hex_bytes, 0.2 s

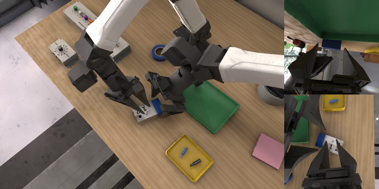R -31 646 274, 47 80 -38, -60 -2 -80, 26. L 15 679 294, -68 68 -28, 38 0 -92, 75. Camera 706, -5 90 44, 100 6 0

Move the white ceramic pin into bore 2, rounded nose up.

7FD7FF804800800800A6A8167FE80E80080980458B
